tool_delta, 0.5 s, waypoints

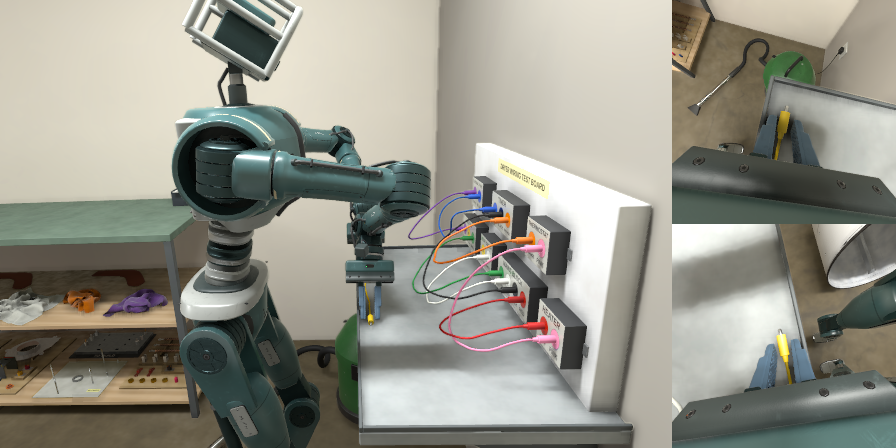R 58 491 909, -4 85 -52, -100 -2 3, 21. L 74 491 1311, 2 84 54, 100 0 -4, 22. Base. Camera 507, -1 29 96, 100 4 0

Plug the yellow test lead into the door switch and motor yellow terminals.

R496500500501500501479 L496498501499499500478 B500500500
